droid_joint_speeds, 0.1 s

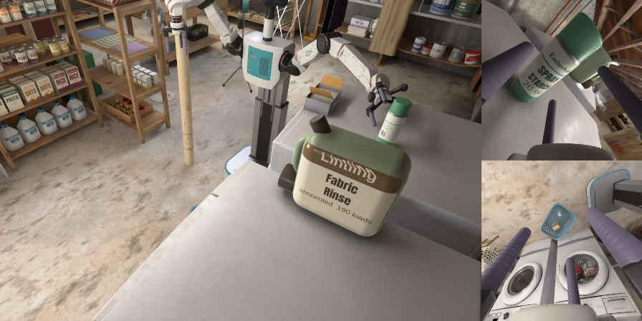R joints 157 26 32 76 108 115 43, 603 -257 1414, 0 0 -100, -87 -50 0, 100. L joints 151 35 -50 57 -80 39 -61, 652 917 1493, 90 45 0, 23 -45 87, 116. Torso joints 843. Camera 1839 1032 2111, -63 -42 -65, -59 81 5

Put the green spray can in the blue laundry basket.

[0.00, 0.01, 0.00, 0.01, 0.00, 0.00, 0.00, 0.14, -0.51, 0.20, 0.18, -0.61, -0.04, -0.08, 0.35, 0.00, 0.000]
